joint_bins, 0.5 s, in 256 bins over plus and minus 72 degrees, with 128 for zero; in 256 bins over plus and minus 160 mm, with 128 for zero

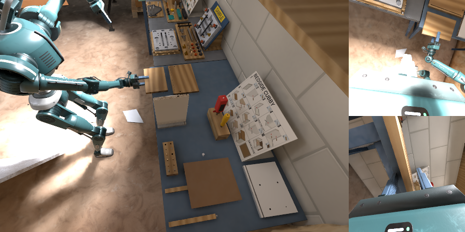R joints 55 -15 -128 39 -21 -74 44, 596 68 827, 100 1 2, -2 0 100, 49. L joints 119 75 -92 124 -84 92 -130, 400 305 1151, 36 -3 -93, 1 -100 3, 0. Torso joints 430. Base. Camera 650 -826 1712, 9 53 -85, 99 -15 1

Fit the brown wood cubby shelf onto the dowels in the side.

127 128 133 126 124 130 126 1 128 128 128 128 128 128 128 1 127 128 128 128
